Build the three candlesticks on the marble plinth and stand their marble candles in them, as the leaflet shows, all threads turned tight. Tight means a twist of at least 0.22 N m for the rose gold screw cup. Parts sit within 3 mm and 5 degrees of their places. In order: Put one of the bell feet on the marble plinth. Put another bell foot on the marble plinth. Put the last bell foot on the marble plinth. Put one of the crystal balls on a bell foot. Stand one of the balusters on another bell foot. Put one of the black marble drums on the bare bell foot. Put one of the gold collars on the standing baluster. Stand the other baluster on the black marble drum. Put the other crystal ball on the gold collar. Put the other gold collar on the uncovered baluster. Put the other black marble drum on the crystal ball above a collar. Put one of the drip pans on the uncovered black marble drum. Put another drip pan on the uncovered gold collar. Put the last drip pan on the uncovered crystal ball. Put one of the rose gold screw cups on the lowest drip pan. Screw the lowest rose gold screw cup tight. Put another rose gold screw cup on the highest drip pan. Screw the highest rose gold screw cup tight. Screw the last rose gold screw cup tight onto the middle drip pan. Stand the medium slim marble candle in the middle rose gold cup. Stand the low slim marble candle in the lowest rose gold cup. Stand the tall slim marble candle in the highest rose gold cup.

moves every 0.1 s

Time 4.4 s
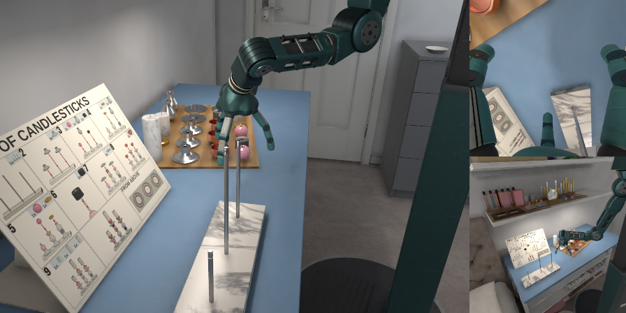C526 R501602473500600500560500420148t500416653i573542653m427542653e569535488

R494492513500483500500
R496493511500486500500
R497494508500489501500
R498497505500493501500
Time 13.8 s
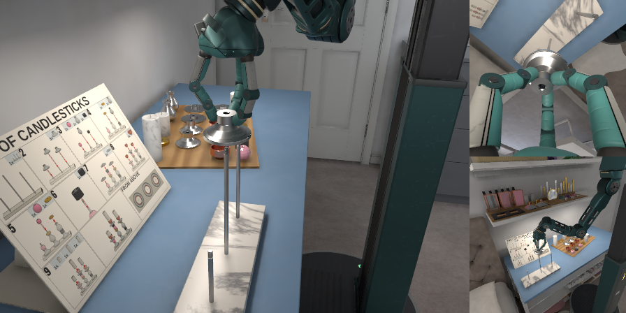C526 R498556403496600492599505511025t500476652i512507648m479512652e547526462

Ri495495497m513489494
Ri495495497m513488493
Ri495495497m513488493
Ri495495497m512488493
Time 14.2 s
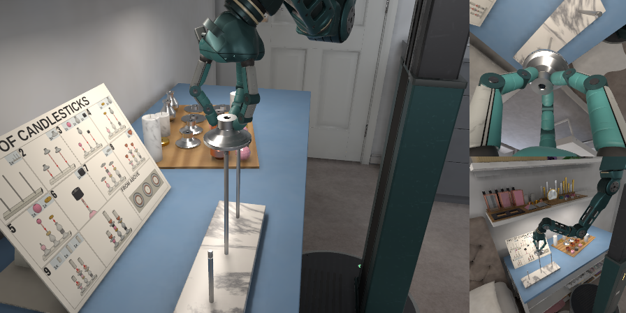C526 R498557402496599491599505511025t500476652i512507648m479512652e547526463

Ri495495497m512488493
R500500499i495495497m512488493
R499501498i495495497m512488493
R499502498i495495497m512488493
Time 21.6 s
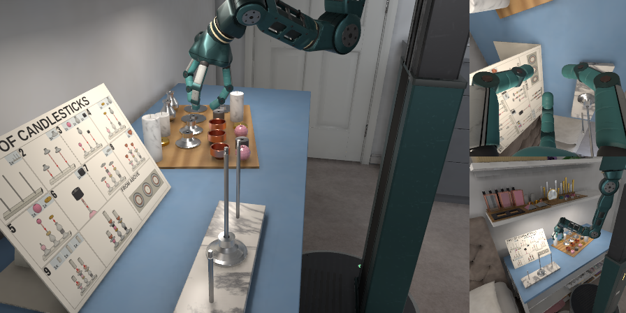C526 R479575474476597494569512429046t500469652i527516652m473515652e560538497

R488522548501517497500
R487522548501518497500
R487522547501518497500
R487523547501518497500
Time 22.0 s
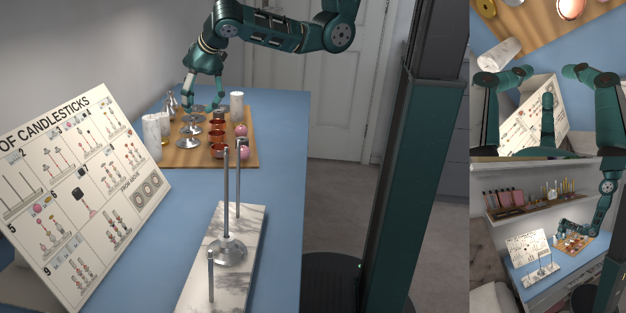C526 R474584495480598499549509413046t500469652i527516652m473515652e558538498

R487524547501518497500
R488525548500519497500
R488526547500519497500
R489528545500519497500
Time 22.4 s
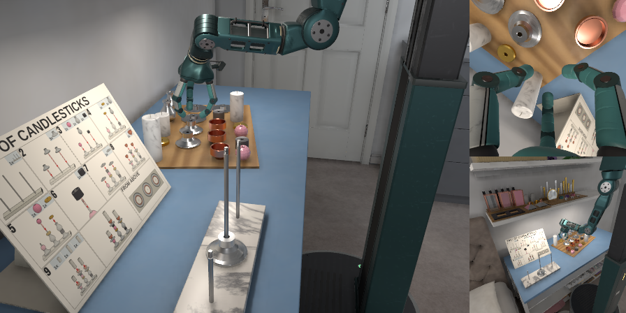C526 R469595515486599503524507403046t500469652i527516652m473515652e549536500

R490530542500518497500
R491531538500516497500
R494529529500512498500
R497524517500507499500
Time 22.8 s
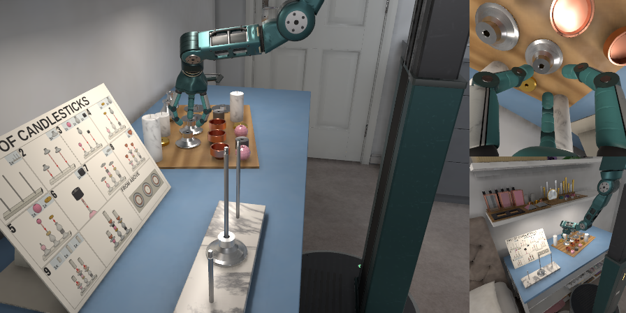C526 R466608529490599505504505400046t500469652i527516652m473515652e536532504

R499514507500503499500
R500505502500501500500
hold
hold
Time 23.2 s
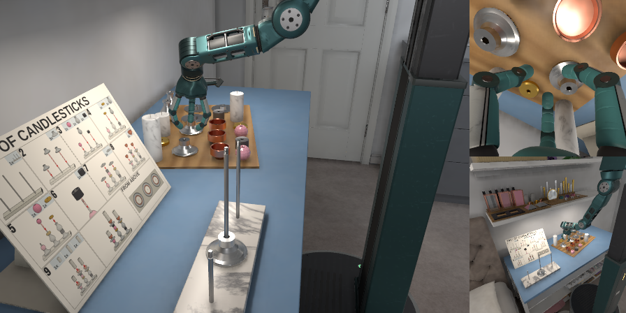C526 R466610530491599505502505400046t500469652i527516652m473515652e533531505

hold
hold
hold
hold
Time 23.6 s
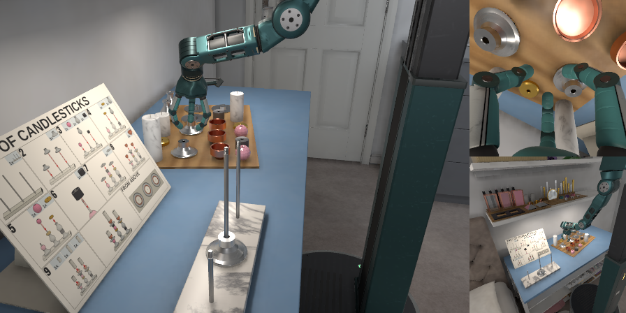C526 R466610530491599505503505400046t500469652i527516652m473515652e533531505

R500497495500495500500
R500494490500490500500
R500492486500486500500
R500492483500483500500
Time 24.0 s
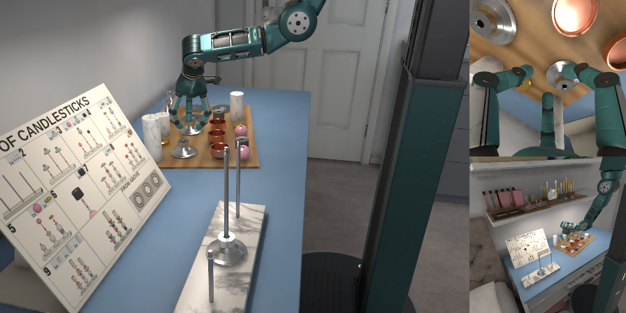C526 R466608526490599504518505402046t500469652i527516652m473515652e537532504

R499494483500481500500
R499497484500481500500
R499500487500481500500
R499503491500481500500
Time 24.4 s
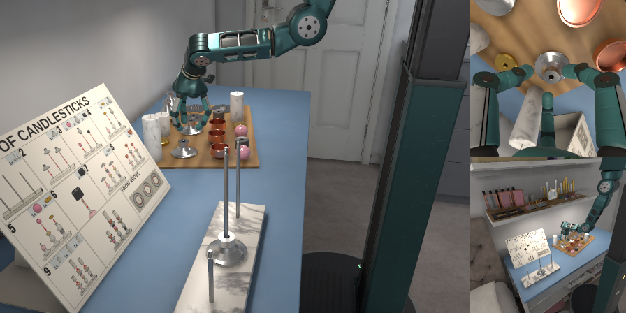C526 R465607519490599501544506411046t500469652i527516652m473515652e543534503

R500504494500482500500
R500505496500483500500
R500507497500486501500
R500508498499490501500
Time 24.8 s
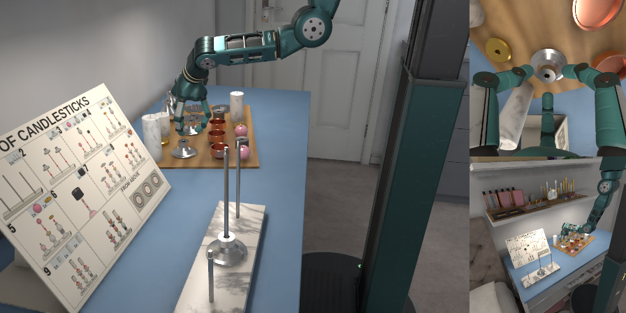C526 R465610518489599499563506423046t500469652i527516652m473515652e546535503

R500506499500494500500
R500502500500498500500
R500500500
hold
R500500499
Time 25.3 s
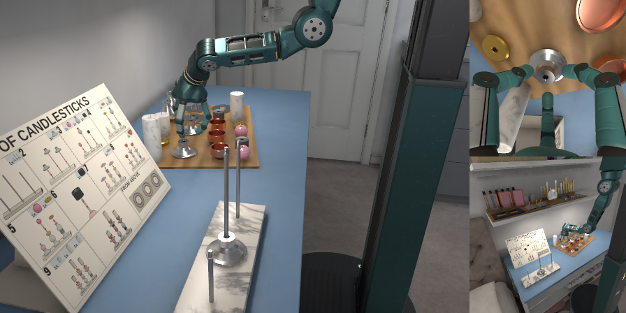C526 R465610517489599498566506425046t500469652i527516652m473515652e546536503

R500502496
R500505492t500502500i499499500m501499500
R500515493t500504499i496497499m505497499
R500523497t500502500i499499500m502499500
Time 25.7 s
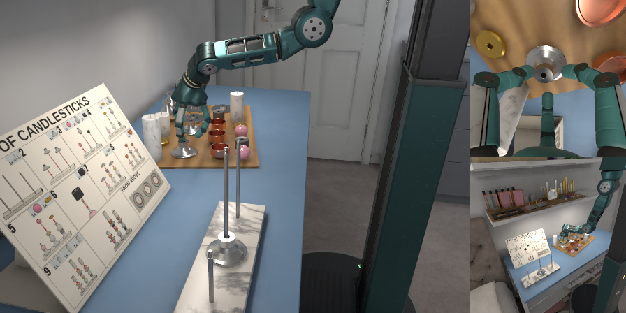C526 R465613515489599498566506425043t500470652i526515652m474515652e545535503

R500520500t500506500i495497500m506497500
R499512501t500510501i491495501m508495501
R500505501t500503499i496497499m505497499
R501502500t500505497i492495496m510494495
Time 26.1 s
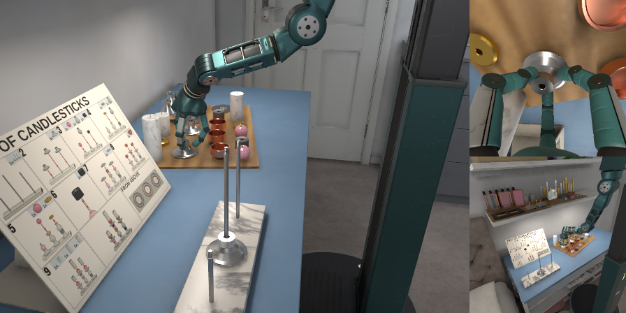C526 R465619515489599498566506425032t500475653i519511653m478513654e542534503

Rt500509494i489494492m516491490
Rt500509496i492495495m512493493
Rt500510497i496498499m510494496
Rt500508498i501500502m508495498
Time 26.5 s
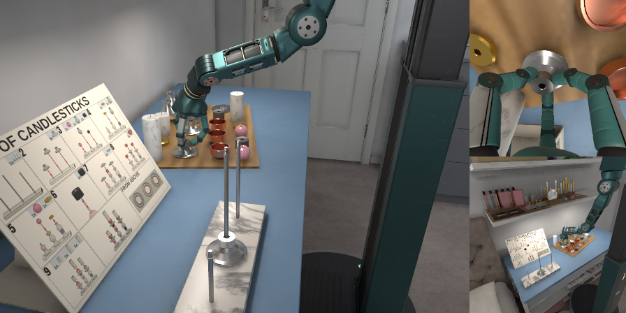C526 R465620515490599498566506425026t500475652i513508648m480511651e542534503

Rt500509497i499499500m510494496
Rt500509497i498498499
R501493499i497498498
R502480497499499500500m511493495
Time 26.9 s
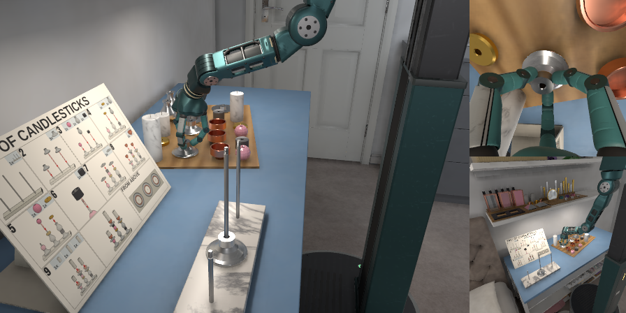C526 R465619515490599498566506425026t500475652i513508649m480512652e543535503

R504467489500496500500
R509459478500492500500t500510496i497498499m511493495
R514459468500488500500t500511496i496497498m513492494
R517463463500486500500t500513495i494496497m515491493
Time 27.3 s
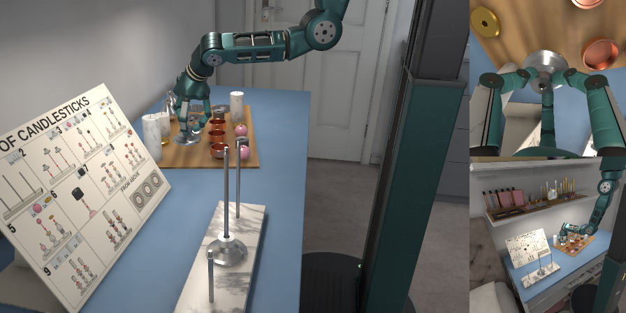C526 R469604507490599497573506432025t500475652i513507648m480512652e553537501

R517466460500485499500i494496497m515490492
R518467458500485499500m515490492
R518468458499486500500i495496497m515490492
R519469458499486500500i495496497m515490492
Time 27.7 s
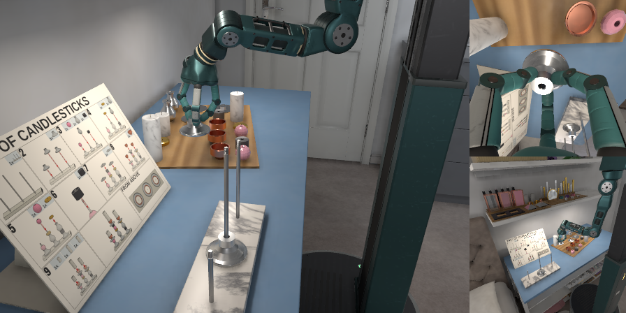C526 R477590490491599495586506449025t500475652i512507648m480512652e561538500

R519469458499486500500i495496497m515490492
R519468458500486499500i495496497m515490492
R518467458500486499500i495496497m515489492
R517467458499486500500i495496497m514489492
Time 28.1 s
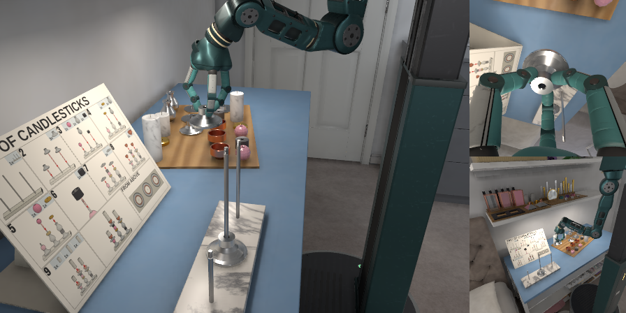C526 R485576472492600494594506467025t500475652i512507648m480512652e562538499

R518469458499487500500i495496497m514489492
R518470457499486500500i495496497m514489492
R519474455499486499500i495496497m514489493
R520479453500485499500i495496497m514489493
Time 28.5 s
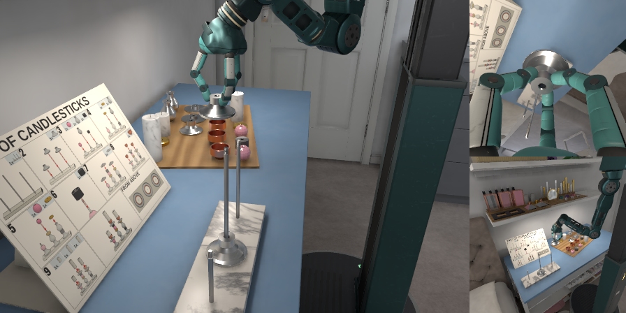C526 R493564454493599492599506487025t500475652i512507648m480512652e560538494

R521487452500485500500i495495497m514489493
R521497452499485500500i495495497m514489492
R519507459499488499500i495495497m514488492
R512514473499492499500i495495497m514488492
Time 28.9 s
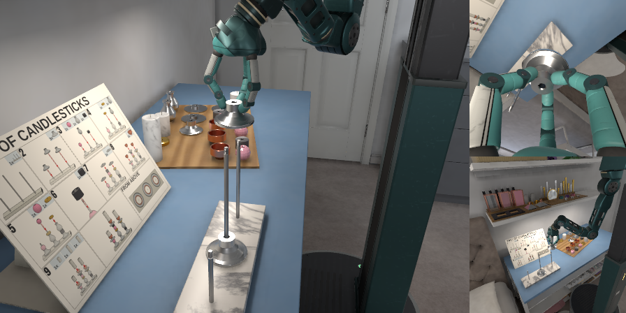C526 R501563435495599491600505507025t500475652i512507648m480512652e558537487

R506514487499496500500i495495497m514488492
Ri495495497m514488493
R501501500i495495497m514488493
Ri495495497m513488492
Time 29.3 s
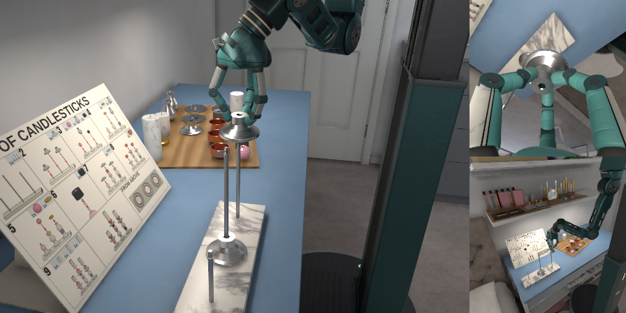C526 R503567432496599490599505511025t500475652i512507648m480512652e559537488

Ri495495497m513488492
R499500499i495495497m513488492
R499502498i495495497m513488492
R499503498i495495497m513487493
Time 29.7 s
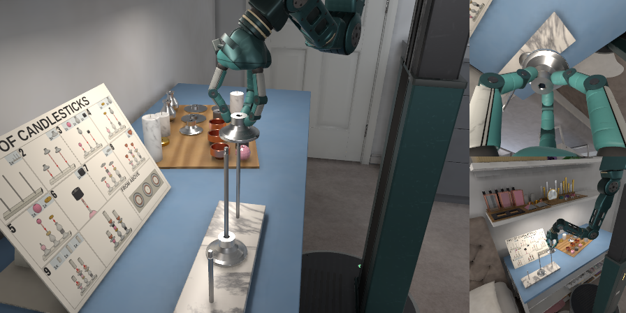C526 R503567431496599490599505511025t500475652i512507648m480512652e559537487

R499504499i495495497m513487493
R500505500i495495497m513487493
R500506500i495495497m513487492
R500505500i495495497m513487492
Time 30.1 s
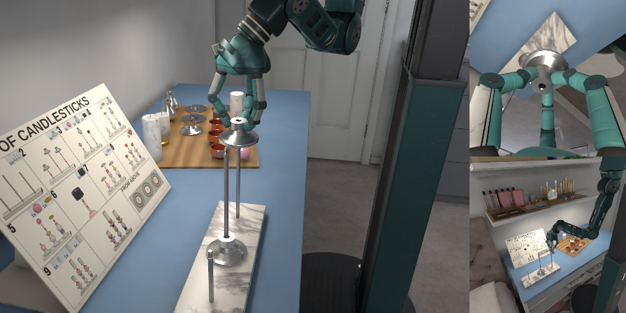C526 R503569431496599490599505511025t500475652i512507648m480512652e559537488

R500505500i496495497m513487492
R501505501i496495497m513487492
Ri496495497m513487492
R500500500i496495497m513487492
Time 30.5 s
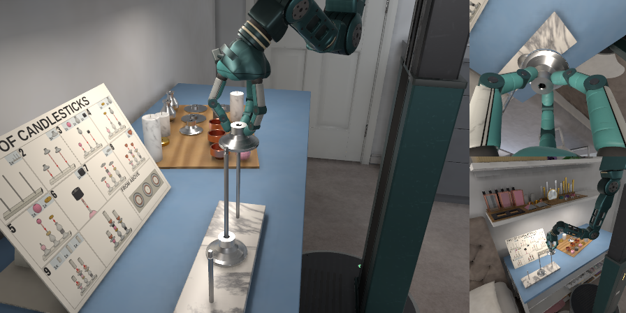C526 R503572431496599490599505511025t500475652i512507648m480512652e560537489

Ri496495497m513487492
Ri496495497m513487492
R500501500i496495497m513487492
R500507500t500513494i496495497m513487492
R501514501i496495497m513487492
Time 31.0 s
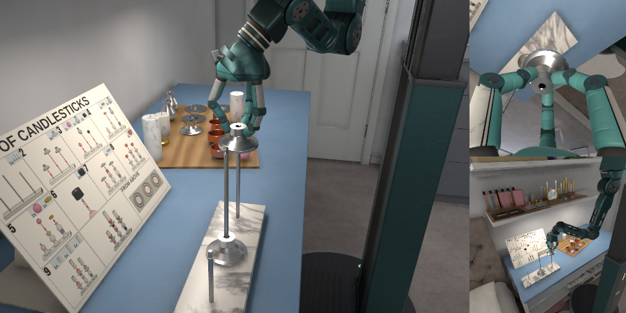C526 R503573431496599490599505511025t500475652i512507648m480512652e560537489

R501518501i496495497m513486492
R500519501499500501500t500513495i496495497m513486492
R500521501494500503500i496495497m513486492
R501525503489500505500i496495497m513486492
